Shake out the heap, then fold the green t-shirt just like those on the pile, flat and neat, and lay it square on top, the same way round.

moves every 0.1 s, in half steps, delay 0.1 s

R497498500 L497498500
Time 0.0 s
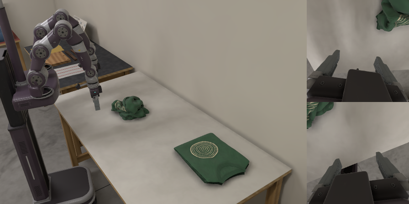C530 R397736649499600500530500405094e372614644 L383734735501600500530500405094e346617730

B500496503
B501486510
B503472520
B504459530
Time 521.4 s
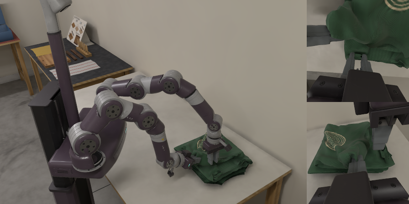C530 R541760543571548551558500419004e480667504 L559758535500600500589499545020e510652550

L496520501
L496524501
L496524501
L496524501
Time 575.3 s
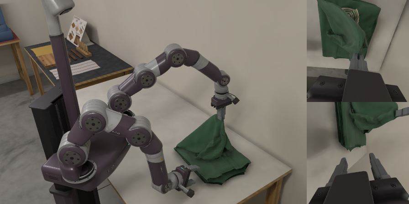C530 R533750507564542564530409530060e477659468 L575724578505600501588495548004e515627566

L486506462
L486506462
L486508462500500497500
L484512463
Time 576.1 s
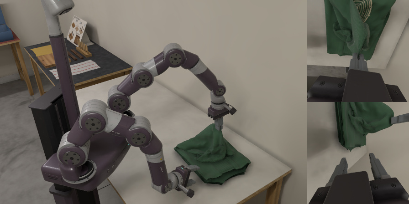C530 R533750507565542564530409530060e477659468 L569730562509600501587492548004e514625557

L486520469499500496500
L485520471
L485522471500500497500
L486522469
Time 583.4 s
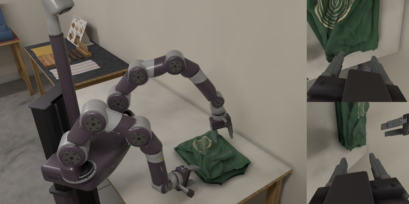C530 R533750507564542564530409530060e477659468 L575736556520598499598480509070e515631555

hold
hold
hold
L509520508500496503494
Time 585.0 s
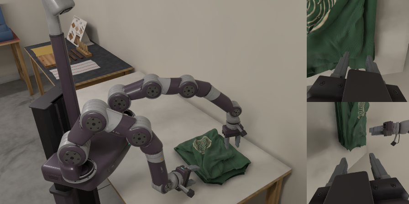C530 R533750507565542564530409530060e477659468 L588758565504600500598496519046e528663560

hold
L498510501500500500497
L498520504501498502496
L498526504
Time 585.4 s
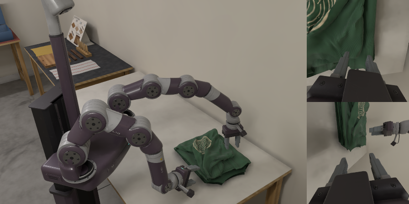C530 R533750507565542564530409530060e477659468 L588760565503600500598497519042e528666560

L498526501500498500500
L500526503500498500500
L498524504500498500496
L498524504500498500500
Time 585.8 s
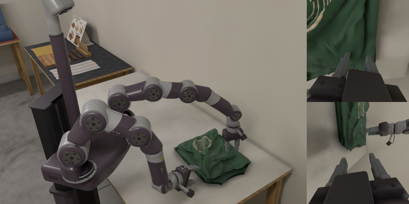C530 R533750507565542564530409530060e477659468 L589766566503600500598497521038e528673560

L500522503501498502500
L498514501
hold
L499496498499500498500
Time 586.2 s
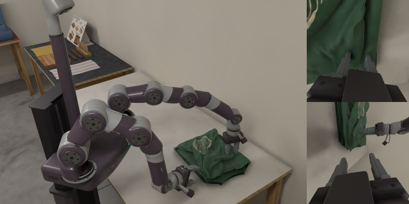C530 R533750507564542564530409530060e477659468 L589771567501600501598499522038e528678560

hold
hold
hold
hold
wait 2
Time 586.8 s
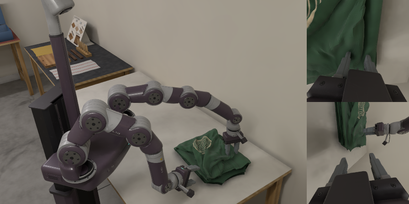C530 R533750507565542564530409530060e477659468 L589771567502600500598498522038e528678561

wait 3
L496498498500500500492
L493498498
L493496498500500500492
hold
L493498498500500500492
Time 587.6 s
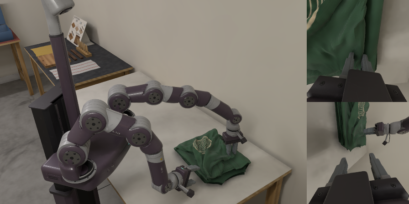C530 R533750507565542564530409530060e477659468 L589770567502600500598498522023e528677561

hold
L495498497500500500494
L496496498
L496496498502500499497
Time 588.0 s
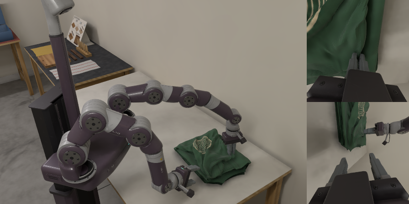C530 R533750507565542564530409530060e477659468 L588771566501600500598499522008e528677561

hold
L496498498500500500497
L497498500
hold
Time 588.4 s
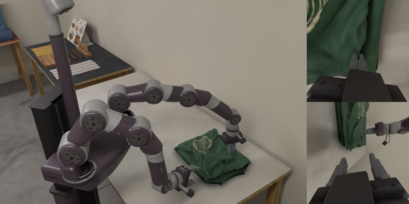C530 R533750507565542564530409530060e477659468 L588771566502600500598498522004e528676561

hold
hold
L496484498502498499500
L497472497500498497500
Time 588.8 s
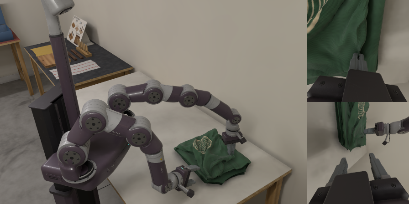C530 R533750507564542564530409530060e477659468 L588770567502600501597498522004e528675560

L499466496500498497500
L499466496500498497500
L500466494500498497500
L502468493500498497500
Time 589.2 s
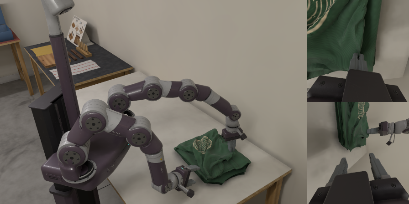C530 R533750507565542564530409530060e477659468 L589763566505600501597495524004e528667560

L502468493500498497500
L503468492500496494500
L508470491499494493500
L512472489499492490500
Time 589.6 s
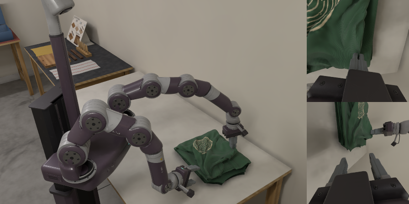C530 R533750507565542564530409530060e477659468 L590757564508600501596492527004e527661559

L516476488499490490500
L521478487499490490500
L522480486499492490500
L521482487499492493500
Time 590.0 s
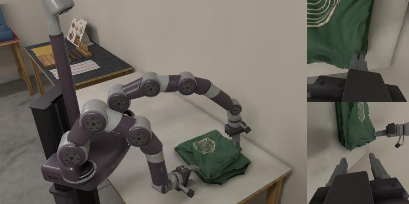C530 R533750507565542564530409530060e477659468 L595752562515599501593485533004e527659557

L512488492500496494500
L503494497
hold
hold
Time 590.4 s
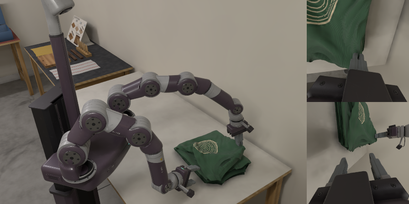C530 R533750507565542564530409530060e477659468 L597751561518598501592483535004e527658557

hold
hold
hold
L499498498500498500500
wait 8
L508498493498498494500
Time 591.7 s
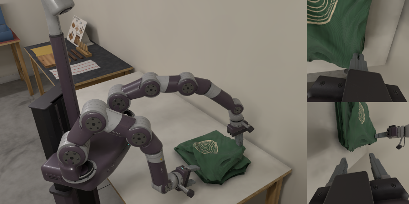C530 R533750507565542564530409530060e477659468 L597751561517598501592483536004e527659557

L518502490495496488500
L522506489494494487500
L523506490494494487500
L523508490494494487500
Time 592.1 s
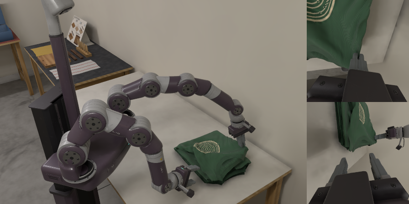C530 R533750507565542564530409530060e477659468 L601753559524597498589478539004e528661557

L521510490494496487500
L518514493494496487500
L518514493495494488500
L516514494494496490500
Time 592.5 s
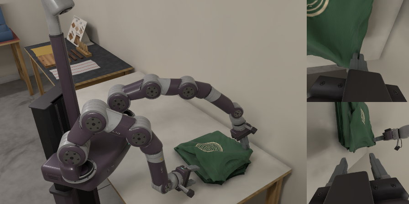C530 R533750507565542564530409530060e477659468 L606756557533594495586472543004e528665557

L513518494495496491500
L512518495495496491500
L507520496495496491500
L503520500
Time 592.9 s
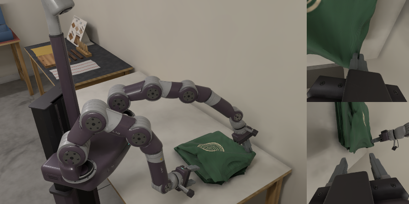C530 R533750507565542564530409530060e477659468 L610760556539592492583469547004e528671557

L498522504
L494520508503498500500
L491518511505498503500
L488518513504500505500
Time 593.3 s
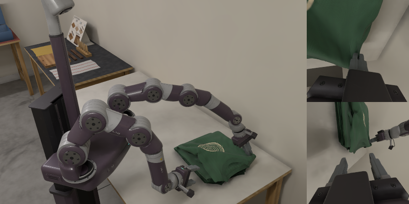C530 R533750507565542564530409530060e477659468 L610765558539592493582468548004e528675558

L486514515503500503500
L489506509
L494498502501500502500
hold
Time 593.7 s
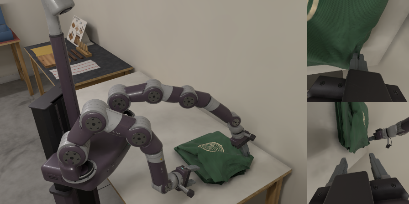C530 R533750507565542564530409530060e477659468 L608768560537593495582470548004e528677559

hold
hold
L497500500502500499510
L496502501502500499516
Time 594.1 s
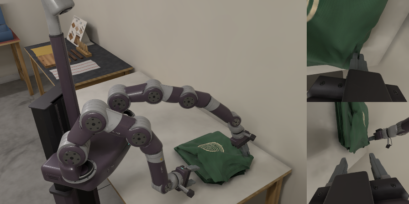C530 R533750507565542564530409530060e477659468 L608769560537593495583470547014e528677559

hold
L496500501
hold
hold
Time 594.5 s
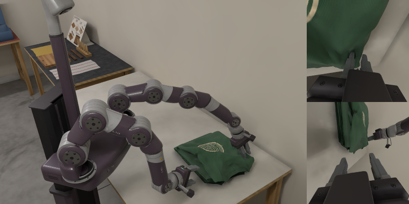C530 R533750507565542564530409530060e477659468 L608769561537593495583469547020e528678559

hold
hold
L494468500498500501503
L491440502498500501508
L487428503
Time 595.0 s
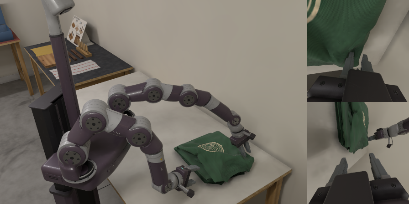C530 R533750507564542564530409530060e477659468 L607763561537593495583470548028e528671559

L481430503501502502510
L474434504503506503500
L466438503504508502508
L460440503504508502500
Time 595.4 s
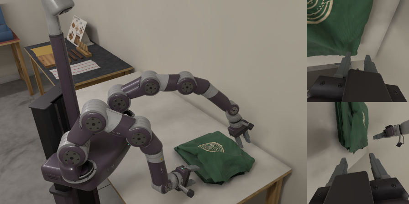C530 R533750507564542564530409530060e477659468 L602750562536593495584469544046e525655560

L456442501504506502509
L451446498503506503500
L451448495504508505508
L452450494507512505500
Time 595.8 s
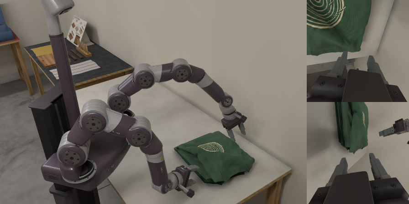C530 R533750507564542564530409530060e477659468 L593738562535594496587469539063e519640559

L454454493507516505506
L455460491507524508500
L460464490509530511506
L461468489509532511500
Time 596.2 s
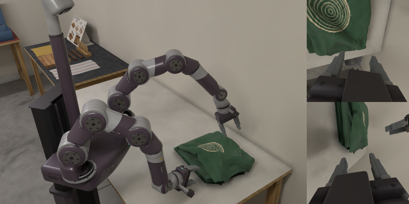C530 R533750507564542564530409530060e478659468 L584729560530595496593471522075e513630558

L460468487509532511507
L457468487509532511500
L456470486509532511506
L454472484511532512500
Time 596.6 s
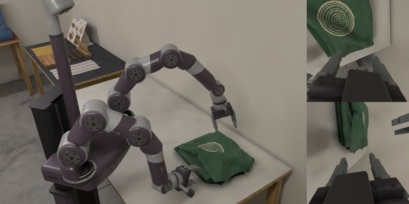C530 R533750507564542564530409530060e477659468 L575723558523597497597477497088e509623556

L456472483511532512506
L456472483509532511500
L457476482508530509500
L471486488505518506500
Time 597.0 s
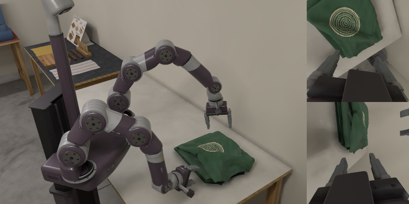C530 R533750507564542564530409530060e477659468 L566718554515599500595485473094e504617554

L488494495503506503500
hold
hold
L478494493500514503500
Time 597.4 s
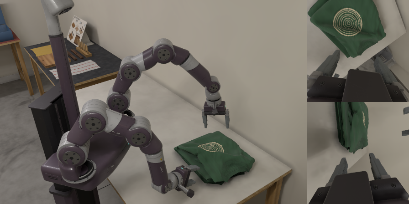C530 R533750507564542564530409530060e478659468 L565717554514599500595487471094e503617553

L455492488502526506500
L447490485502530506500
L447490485501530507500
L450492488502528509500
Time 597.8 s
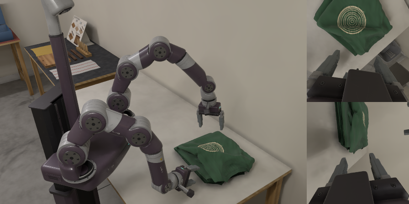C530 R533750507565542564530409530060e477659468 L555716551510600499587491451094e498613552

L450492488502528509500
L450492485502530509500
L448492487502530509500
L448492487501528507500
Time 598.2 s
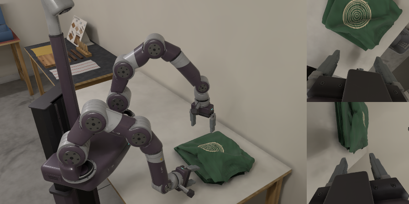C530 R533750507564542564530409530060e478659468 L545715549503600500574497433094e493609551

L453492488501526507500
L469494492500518506500
L487496498500506503500
L497498500
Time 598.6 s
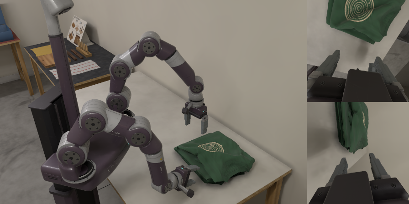C530 R533750507565542564530409530060e478659468 L538714547500600500565500424094e490607550

hold
R495498504
R487500525500504500500
R478500551500506503497
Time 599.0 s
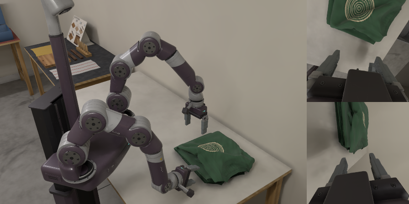C530 R532750509565542563530409530060e477659470 L539714547500600500565500424094e490607550

R476502564498508504500
R477502565498508504500
R479504564500506503500
R483506563500506503500
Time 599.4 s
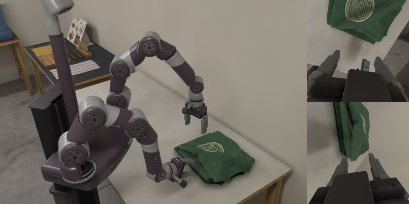C530 R528751523567545559535411529057e473658483 L538714547500600500565500424094e490607550

R485506561500508503500
R484506564498508504497
R488508566497506503500
R493510565500506503500
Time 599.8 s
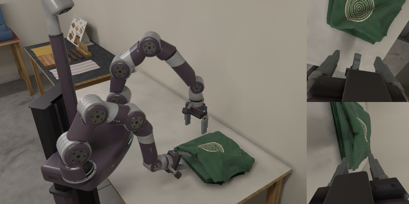C530 R525753537569547554538412528054e469659495 L539714547500600500565500424094e490607550

R497512564500508503500
R500514564500508503500
R501516562500506503500
R505516557500504503497
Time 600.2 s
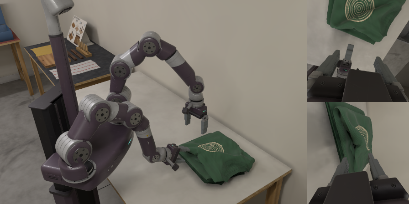C530 R526757551571549550542413526054e465664505 L539714547500600500565500424094e490607550

R503510534
R498502510498502501500
R499496498
hold
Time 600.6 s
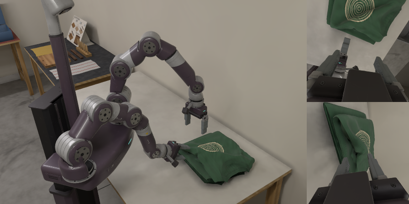C530 R527759556571550549543414526051e465666508 L539714547500600500565500424094e490607550

hold
hold
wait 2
R503508503
R508520509
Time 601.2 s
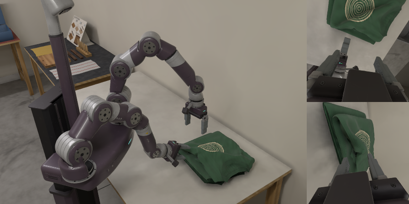C530 R527759556571550549543414526051e465667508 L539714547500600500565500424094e490607550

R512524514502498499500
R513520515
R515516514
R517512514
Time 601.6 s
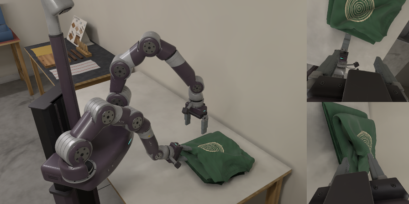C530 R530764559571550550543413525051e466674509 L539714547500600500565500424094e490607550

R520508514
R522502516
R523500517
R524500516
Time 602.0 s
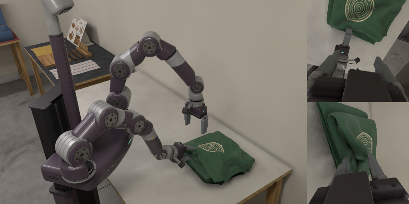C530 R535766563571550550543413525051e468678510 L539714547500600500565500424094e490607550

R523500514
R520498514
R512496508
hold
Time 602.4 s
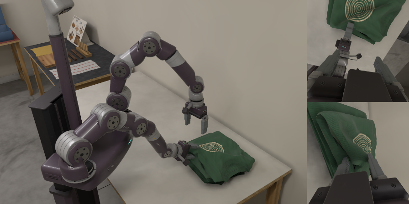C530 R541766567571550550543413525051e470681511 L539714547500600500565500424094e490607550

hold
hold
hold
R499498498500500500492
hold
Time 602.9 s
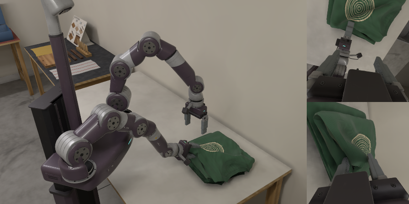C530 R541766567571550550543413526043e470681510 L539714547500600500565500424094e490607550

R497500500500500500497
hold
hold
hold
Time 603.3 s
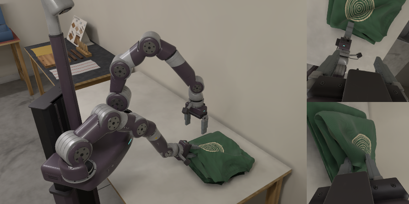C530 R541766567571550550543413526040e470681511 L539714547500600500565500424094e490607550

R497498497500500500492
hold
R499498498500500500496
R497498500
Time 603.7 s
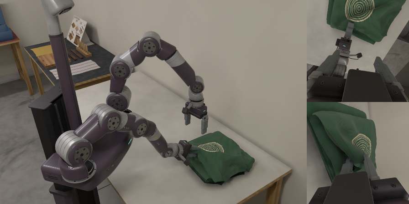C530 R541766566571550550543413526028e470681510 L539714547500600500565500424094e490607550

hold
hold
R499498498502500499492
hold
R497498497500500500496
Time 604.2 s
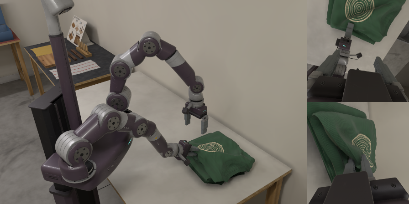C530 R541766567571549550543413525020e470681510 L539714547500600500565500424094e490607550

hold
hold
R497498500500500500493
hold
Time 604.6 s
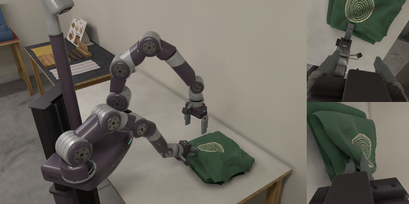C530 R541766566571550550543413525008e470681510 L539714547500600500565500424094e490607550

R496498498500500500497
hold
hold
R499498498500500500497
